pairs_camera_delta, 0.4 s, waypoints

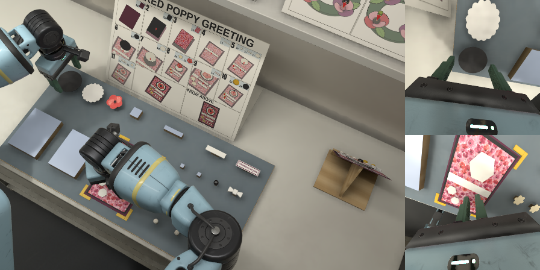R -209 117 1109, 0 42 91, 98 -18 8, 13. L -380 -165 1239, 0 42 91, -48 80 -37, 79. Base. Camera 1107, 0 -42 -91

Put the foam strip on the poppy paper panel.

R: position x=+133 y=-46 z=+22 rotation rx=-0.3 ry=-11.2 rz=-25.0 grip=+10 | L: position x=+0 y=+0 z=+0 rotation rx=-0.1 ry=-0.1 rz=+0.0 | base forward=+0 left=+0 turn_left=+0.0
